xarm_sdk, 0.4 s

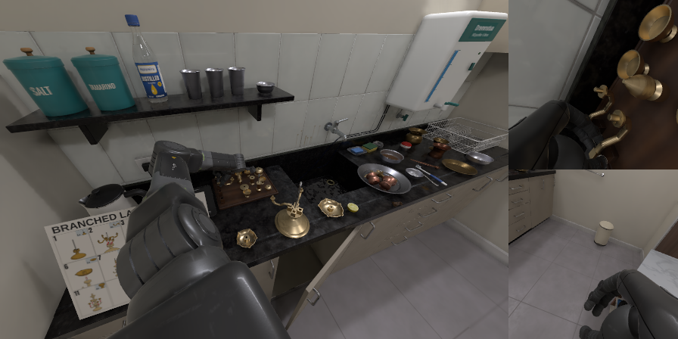R 96 -732 222, 9 32 -94, 96 -27 0, 19, tips 15 30 124, 23 64 125, 7 64 125, -10 40 66, -22 39 59. L 248 739 52, -44 11 -89, -22 -97 -1, 12, tips 15 -31 125, 24 -57 125, 6 -58 127, -10 -40 66, -21 -39 59. Base. Head 57 38. Camera 35 72 667, 43 66 -62, 84 -54 0
right.set_servo_cartesian([96.3, -731.7, 221.5, 179.9, -19.4, 74.2])
right.set_gripper_position(171)
right.move_thumb(15.1, 29.8, 123.8)
right.move_index(23.2, 64.1, 125.2)
right.move_middle(6.5, 64.1, 125.5)
right.move_ring(-10.1, 40.3, 65.8)
right.move_little(-21.8, 39.4, 59.4)
left.set_servo_cartesian([248.4, 738.5, 51.5, -179.5, 27.2, -12.7])
left.set_gripper_position(103)
left.move_thumb(15.2, -30.9, 124.7)
left.move_index(23.7, -56.9, 125.4)
left.move_middle(6.2, -58.2, 126.6)
left.move_ring(-9.6, -40.1, 66.3)
left.move_little(-20.8, -39.3, 59.5)
base.move(0.0, 0.0, 0.0)
head.move(57.2, 38.0)

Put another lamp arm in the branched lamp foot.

right.set_servo_cartesian([96.2, -731.7, 221.6, 179.9, -19.4, 74.2])
right.move_thumb(15.2, 29.8, 123.8)
right.move_index(23.2, 63.3, 125.3)
right.move_middle(6.3, 64.0, 124.7)
right.move_ring(-10.2, 40.3, 65.4)
right.move_little(-21.6, 38.7, 58.7)
left.set_servo_cartesian([248.2, 738.2, 50.8, -179.6, 27.2, -12.7])
left.set_gripper_position(0)
left.move_thumb(16.2, -46.8, 119.6)
left.move_index(22.1, -50.4, 123.0)
left.move_middle(6.1, -49.7, 122.3)
left.move_ring(-9.6, -40.2, 63.3)
left.move_little(-20.8, -39.3, 57.5)
